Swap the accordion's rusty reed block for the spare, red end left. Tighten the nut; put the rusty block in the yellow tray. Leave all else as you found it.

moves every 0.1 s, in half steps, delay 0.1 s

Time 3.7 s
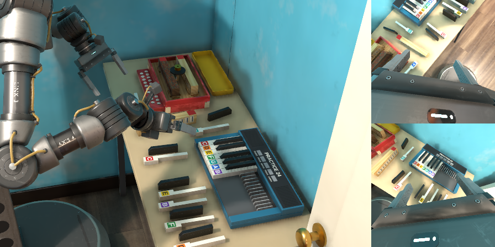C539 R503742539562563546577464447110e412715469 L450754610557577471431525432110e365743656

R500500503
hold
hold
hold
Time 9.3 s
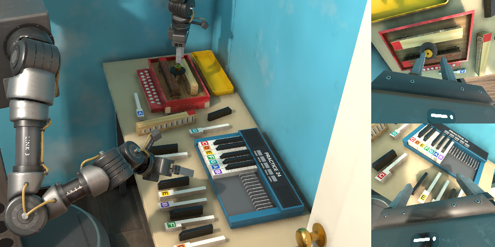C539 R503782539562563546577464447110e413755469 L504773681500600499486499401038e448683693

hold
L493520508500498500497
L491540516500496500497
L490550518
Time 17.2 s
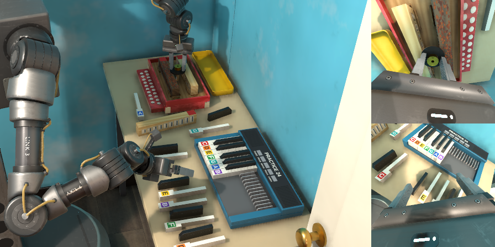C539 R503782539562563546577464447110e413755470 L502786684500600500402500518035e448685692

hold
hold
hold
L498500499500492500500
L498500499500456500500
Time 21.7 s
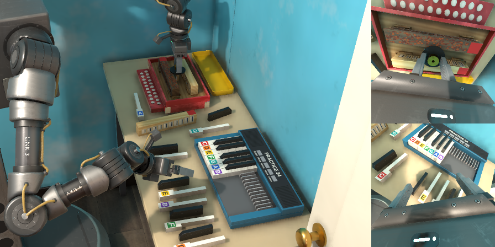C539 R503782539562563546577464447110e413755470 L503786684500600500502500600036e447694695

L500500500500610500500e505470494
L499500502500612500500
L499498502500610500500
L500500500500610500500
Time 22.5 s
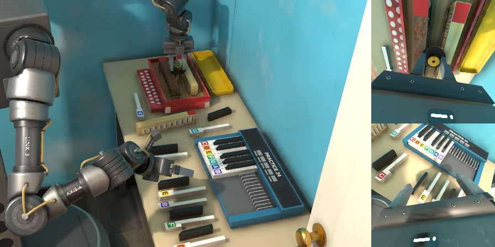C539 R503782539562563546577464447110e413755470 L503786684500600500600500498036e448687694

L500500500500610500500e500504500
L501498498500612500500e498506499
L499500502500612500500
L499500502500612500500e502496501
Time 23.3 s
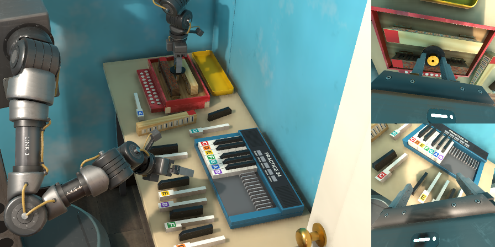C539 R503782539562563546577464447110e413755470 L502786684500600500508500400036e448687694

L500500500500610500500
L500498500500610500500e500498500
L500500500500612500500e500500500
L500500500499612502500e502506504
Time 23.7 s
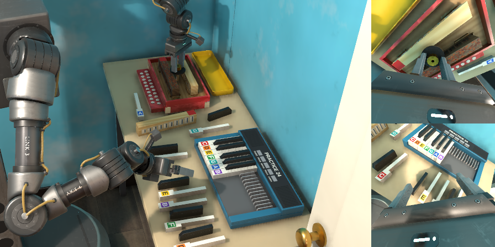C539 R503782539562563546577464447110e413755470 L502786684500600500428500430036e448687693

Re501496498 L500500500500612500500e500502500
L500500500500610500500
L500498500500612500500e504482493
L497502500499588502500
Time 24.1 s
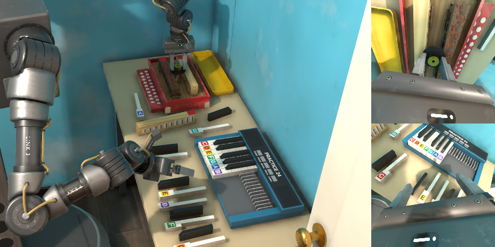C539 R503782539562563546577464447110e413754469 L503786684500600500400500491036e448686693

L500500500500546500500
hold
L500500500
L499498502500500500464
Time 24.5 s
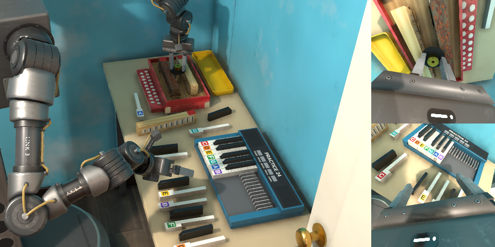C539 R503782539562563546577464447110e413755469 L503786684500600500402500522036e448685692

hold
hold
hold
L500500500500476500500
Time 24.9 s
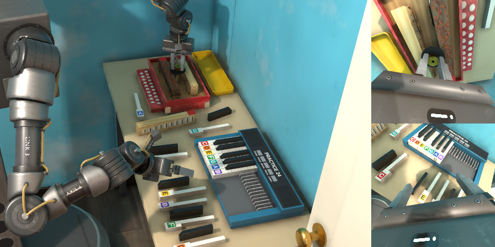C539 R503782539562563546577464447110e413755469 L503786684500600500402500522025e448685692

L500500500500434500500
L500500500500402500500
L500500500500390500500
L500500500500388500500
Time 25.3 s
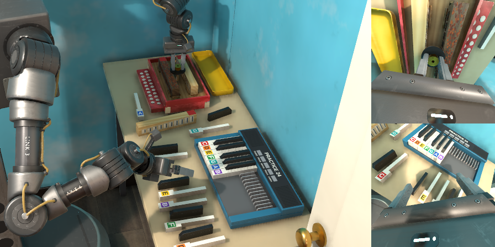C539 R503782539562563546577464447110e413755469 L503786684500600500403500474025e448687693

L498500499500388500500
L497500500500388500500
L497500500500388500500
L497500500500390500500
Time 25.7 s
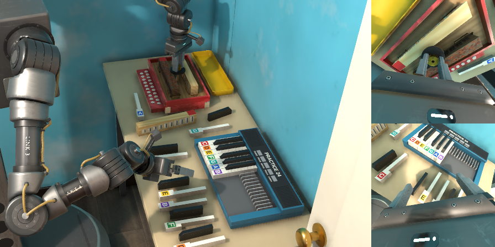C539 R503782539562563546577464447110e413755469 L503786684500600500451500413025e447692695

L498500499500388500500e497508500
L498500499500390500500e497500500
L498500499500390500500e500496500
L498500499500390500500e499498502
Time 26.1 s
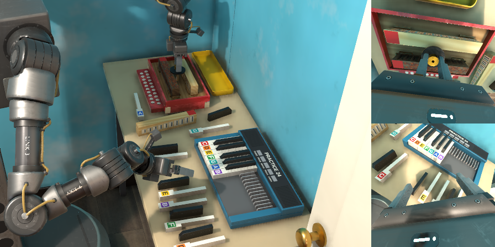C539 R503782539562563546577464447110e413755469 L503786684500600500526500404025e447695695

L498500499500388500500
L498500499500388500500e499502502
L498500499500388500500e496496502
L498500499500390500500e503494500
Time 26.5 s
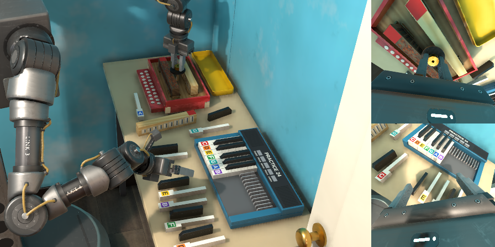C539 R503782539562563546577464447110e413755469 L503786684500600500587500451025e447695695

L498500499500390500500e502502501
L498500499500388500500e499498502
L498500499500388500500
L498500499500388500500e502502501
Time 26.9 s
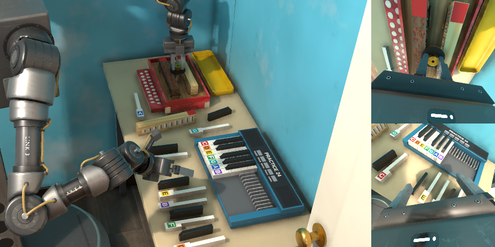C539 R503782539562563546577464447110e413755469 L503786684500600500596500526025e446695696

L498500499500388500500e503500500
L498500499500388500500e501496498
L498500499500388500500e501498498
L498500499500388500500e501500498
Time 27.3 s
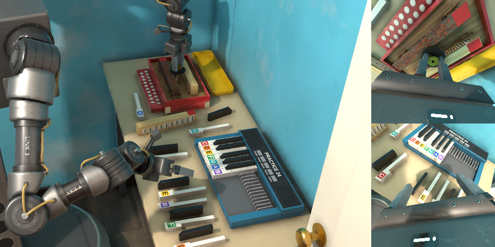C539 R503782539562563546577464447110e412755470 L502786684500600500541500591025e446695696

L500500500500388500500e504500498
L500500500500390500500e500502500
L500500500500390500500e500502500
L500500500500412500500
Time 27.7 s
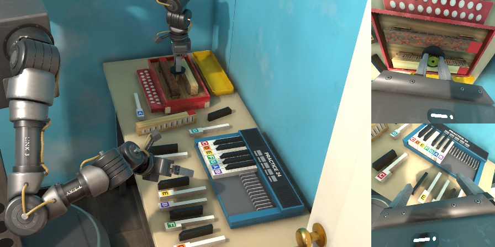C539 R503782539562563546577464447110e413755469 L502786684500600500465500594025e446695696

L500500500500454500500
hold
L500500500500498500500
hold
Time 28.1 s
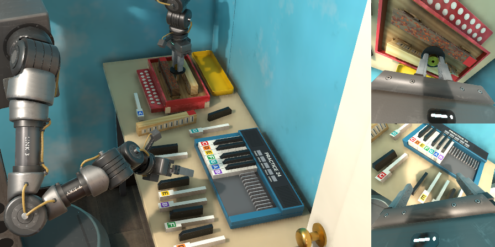C539 R503782539562563546577464447110e413755469 L502786684500600500446500584025e446696696

hold
L500500500500500500511
hold
hold
hold
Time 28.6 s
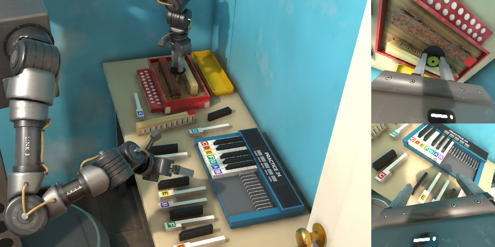C539 R503782539562563546577464447110e413755469 L502786684500600500446500584036e446696696

L500500500500508500500
L500500500500544500500
L500498500500584500500
L500498500500606500500
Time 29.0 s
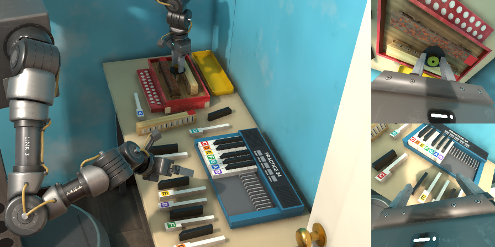C539 R503782539562563546577464447110e413755469 L502786684500600500456500590036e447695695

L500498500500610500500e504472495
L497500500500610500500
L499500502500612500500
L500500500500610500500
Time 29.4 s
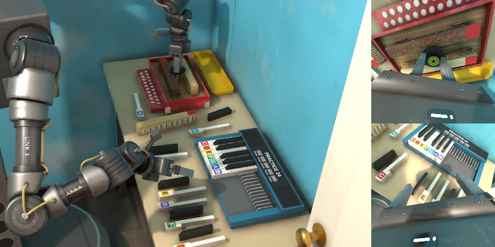C539 R503782539562563546577464447110e413755469 L502785684500600500530500595036e447690695

L500500500500612500500
L500500500500612500500e501496498
L500500500500612500500e502504501
L499500502500610500500e500502503
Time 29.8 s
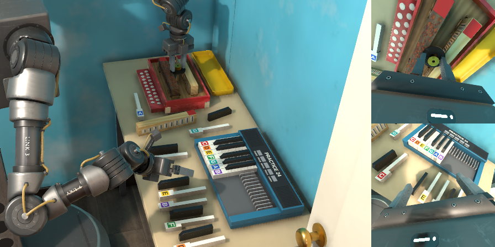C539 R503782539562563546577464447110e413755469 L502785684500600500589500546036e448687694

L502500501500610500500e501500498
Re501500498 L500498500500610500500e500500500
L500500497500612500500e503500500
L500498500500612500500e500502500
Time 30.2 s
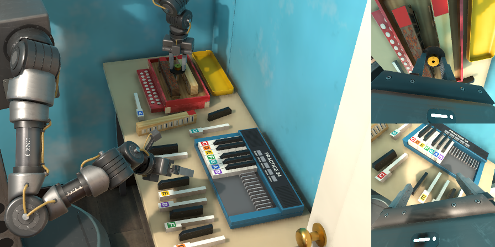C539 R503782539562563546577464447110e413755469 L502786684500600500595500470036e448688694

L499502502500610500500
L502500501498612499500e500498503
L501498498500612500500e502498501
Re499500502 L497500500500612500500e499502502
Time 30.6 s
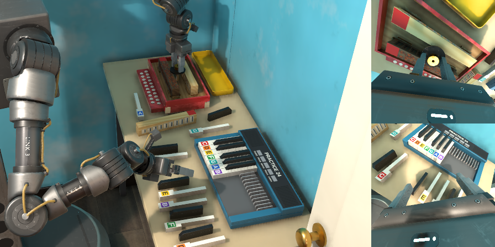C539 R503782539562563546577464447110e413755469 L503785684500600500546500411036e448687694

L500500500500612500500e500504500
L502498501500610500500e501502498
L497504500500610500500
L500498500500612500500e500498500
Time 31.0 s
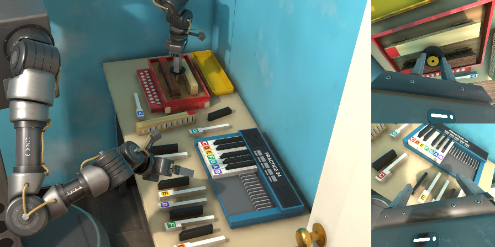C539 R503782539562563546577464447110e413755469 L502786684500600500470500405036e448688694

L500500500500612500500e502502501
L500500500500612500500e500506503
L500498500500612500500
L499500502500610500500e502496501
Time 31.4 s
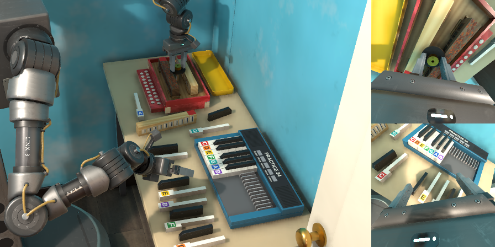C539 R503782539562563546577464447110e413755469 L503785684500600500411500454036e448687694

L500498500500604500500
L500502500499568502500
L500500500499528502500
L500500500500504500500
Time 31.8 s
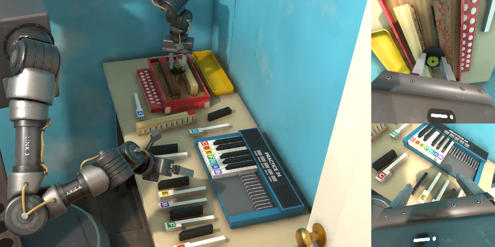C539 R503782539562563546577464447110e413755470 L502786684500600500402500521036e448686693

L500500500500500500464
hold
hold
hold
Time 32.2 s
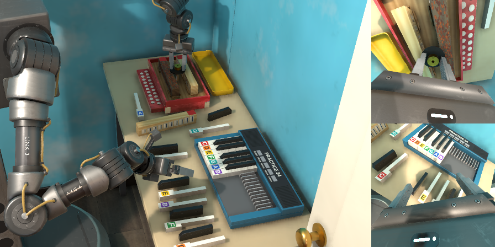C539 R503782539562563546577464447110e413755470 L502786684499600500402499522035e448686692

hold
hold
L500498500500492500500
L500498500500456500500
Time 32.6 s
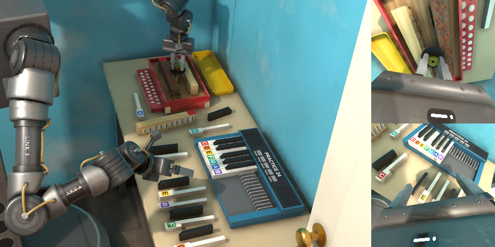C539 R503782539562563546577464447110e413755470 L503786684499600500402499520025e448686693

L500498500501416498500
L500498500501394498500
L500498500500390500500
L500498500500390500500
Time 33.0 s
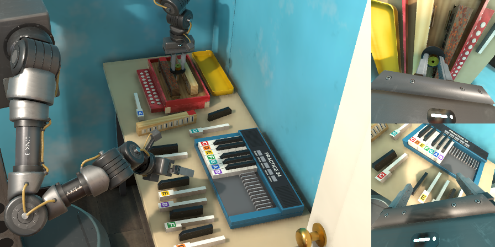C539 R503782539562563546577464447110e413755470 L503786684500600500407500464025e448689694

L498498499500390500500
L498498499500390500500
L497498500500388500500
L497498500500390500500e499508504
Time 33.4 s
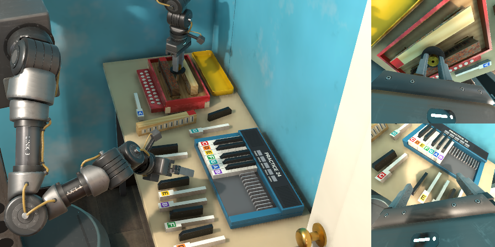C539 R503782539562563546577464447110e413755470 L503786684500600500459500409025e447694695

L498498499500388500500e499500502
L498498499500390500500e503494500
L498498499500388500500
L498498499500390500500e502502501
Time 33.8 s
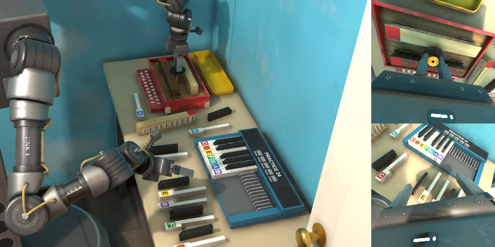C539 R503782539562563546577464447110e413755469 L503786684500600500535500406025e447695696

L498498499500390500500e499496502
L498498499500390500500e503492500
L498498499500390500500e503496500
L498498499500390500500e503498500
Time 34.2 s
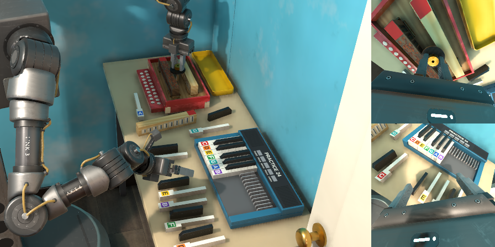C539 R503782539562563546577464447110e413755470 L503786684500600500591500458025e446695696

L498498499500388500500e503502500
L498498499500390500500e503504500
L498498499500388500500e500498500
L498498499500388500500e504496498
